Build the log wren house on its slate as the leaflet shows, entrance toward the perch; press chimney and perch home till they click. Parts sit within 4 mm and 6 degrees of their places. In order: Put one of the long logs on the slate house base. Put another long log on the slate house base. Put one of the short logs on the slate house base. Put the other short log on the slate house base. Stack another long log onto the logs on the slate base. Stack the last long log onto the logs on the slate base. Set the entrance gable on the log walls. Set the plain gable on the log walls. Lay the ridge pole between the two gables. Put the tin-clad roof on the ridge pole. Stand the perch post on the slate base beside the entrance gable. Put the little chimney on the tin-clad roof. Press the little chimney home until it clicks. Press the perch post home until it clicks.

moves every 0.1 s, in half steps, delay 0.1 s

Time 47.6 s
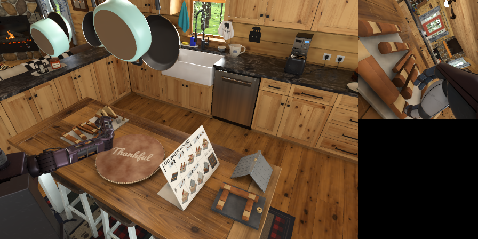C535 R350755593500591542416478549039t513513605i520565605m506566606r492534555l482532550e390715505

hold
B497503501
B489511505
B480520509
B478523510
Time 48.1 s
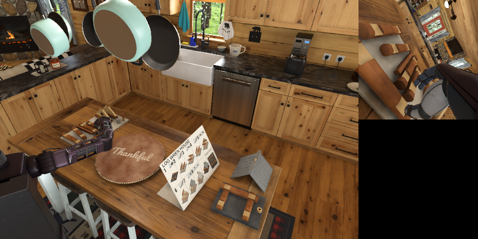C535 R346756589499591541415478548039t513513605i520565605m506566606r492534555l482532550e387714500

B484517506
R505506509
hold
hold
R504506511
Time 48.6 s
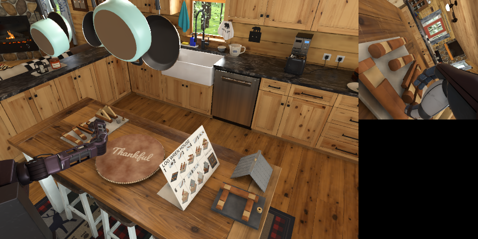C535 R342756583499591541415478547039t513513605i520565605m506566606r492534555l482532550e383715496

hold
hold
hold
hold
hold
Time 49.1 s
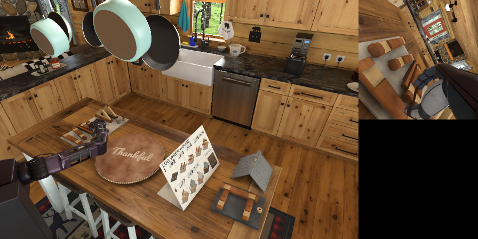C535 R342755583499591542415478547039t513513605i520565605m506566606r492534555l482532550e383715496

hold
hold
R503532508
R501556512
R501566512500502500500
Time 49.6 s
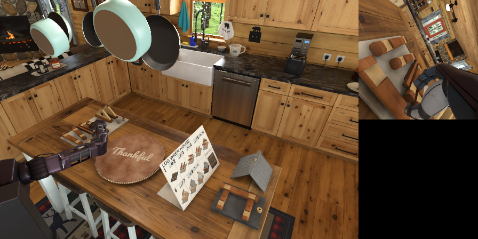C535 R342760583499591542415478547039t513513605i520565605m506566606r492534555l482532550e382717496

R504556511501502498500
R505548509
R506540507
R505526509
hold
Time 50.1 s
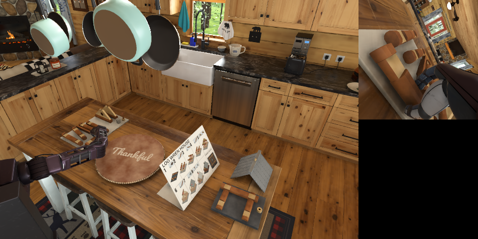C535 R342770583500591542415478547039t513513605i520565605m506566606r492534555l482532550e380722496

hold
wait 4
R504506506
hold
hold
R505504509
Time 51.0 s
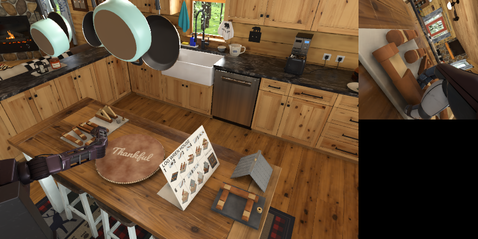C535 R342770583500591542415478547039t513513605i520565605m506566606r492534555l482532550e380722496

hold
Rt500505500i500495500m500494500
R505506509
Rt500505500i500495500m500494500
Rt500501500i500499500m500499499
Rt500505499i500498500m500497499
Rt501510498i500496499m499495498r500500498l500501498
Rt501513497i499494499m499493498l501500498
Rr500500498l501501498
R505498509i499494499m500493498r500500498l501501498
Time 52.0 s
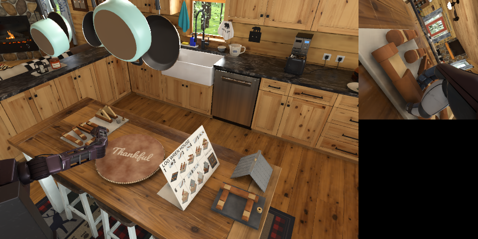C535 R342770583500591542415478547030t512518604i520561605m505561605r492534553l482533548e380722496

R505486509r500500498
R506462510r500500498l500500498
R508438511502504501500
R515416516504510502500t501512498r500500498l500500498
R524408525505518503500
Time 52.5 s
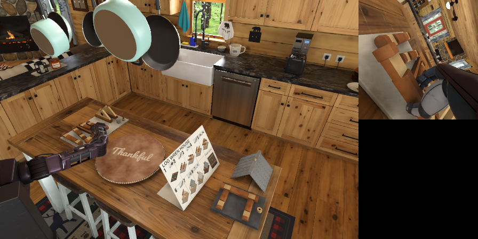C535 R343758584501590543416477550030t513518604i520561605m505560605r492534550l482533545e383716496

R532404531508524502500
R535404534510526502500r500501498l500501499
R537404535510526502500
R538404536511528501500
R537406535511528501500
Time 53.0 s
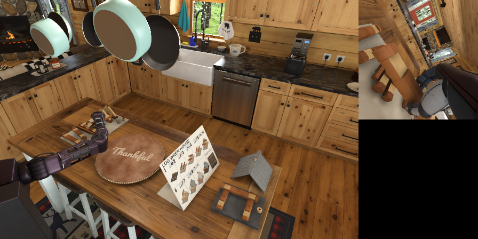C535 R351732590510587549429472565030t513518605i520560605m505560605r492535548l482535544e386708496

R535406534511528501500t500513497r499501499l500501499e508466497
R534404536510528502500e501466503
R536404537511528501500e495470506
R537404535511528501500e491472509
R537404535513528502500e488470512
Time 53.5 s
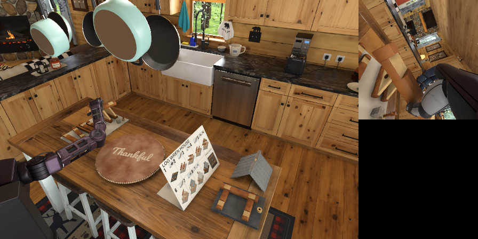C535 R360708598521582553447464577030t513518604i520560605m505560605r491536547l482536543e382702500

R531416532511526501500e485470513
R525436527508520502500
R515462520504512500500
R509484513
hold
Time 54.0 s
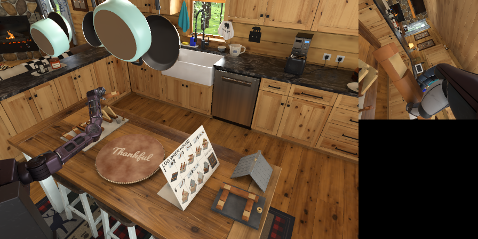C535 R365693602529579554459459582030t513518604i520560605m505560605r491536547l482536543e376697504

hold
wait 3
R500504509
hold
hold
R503502508
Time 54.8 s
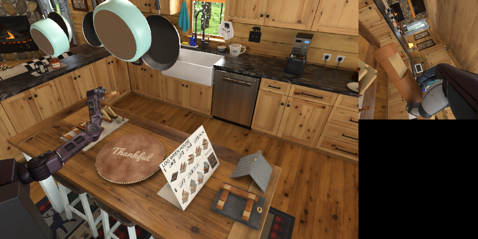C535 R365693602529579554459459582030t513518604i520560605m505560605r491536547l482536543e376697504

hold
hold
B497498496
B489494485
Rt499512498i500494499m500494499 B477488470
B465483455
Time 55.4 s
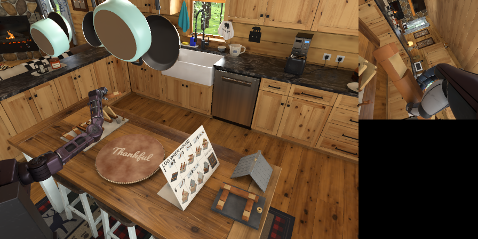C535 R377693598532579552463460583030t512518605i520560605m505560605r491536547l482536543e385697498

B455479443
B448477434
B445475430
Rt502513497 B446475431
R498504510 B449477435
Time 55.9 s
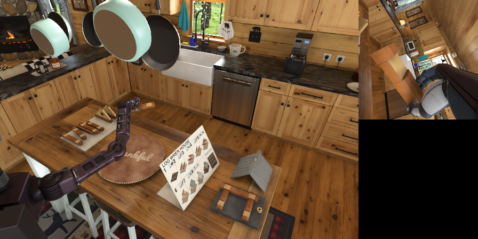C535 R443693553543579544484459590030t511517605i520560605m505560606r491536547l482536543e426697456

B456480443
B466484456
B479489472
B491494488
B498494492
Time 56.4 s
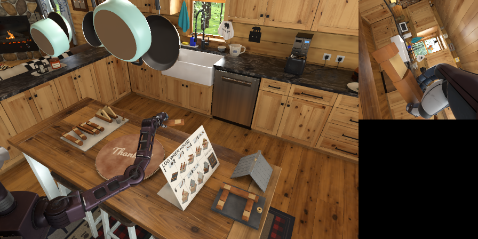C535 R478693518548579538497458591030t512518605i520560605m505560606r491536547l482536543e444697429

B499486484
B496475469
R521498492 B493465456
R521500492 B491457447
B489451441
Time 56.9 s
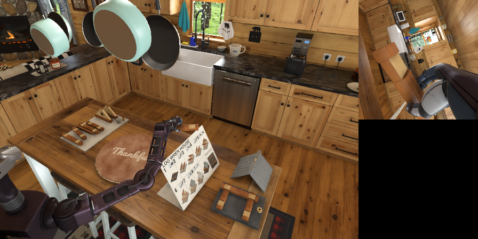C535 R503693504552579532506459591030t512518605i520560605m505560606r491536547l482536543e458696420

B489448437
B489448437
B489450439
B490455445
B493463454
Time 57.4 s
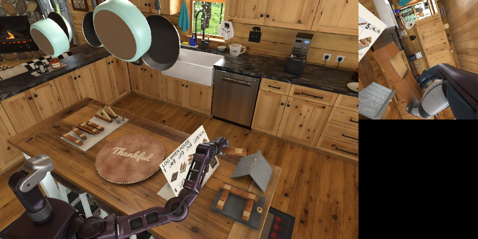C535 R561694453558579518528459587030t512518605i520560605m505560606r491536547l482536543e499696379

B495471464
B496481477
B498492491
hold
hold
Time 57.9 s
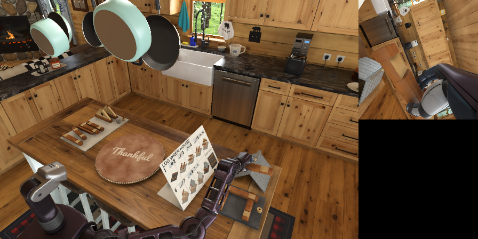C535 R575693435560579514534459585030t512518605i520560605m505560606r491536547l482536543e508696365

Rt502513497i499494498
hold
hold
hold
hold
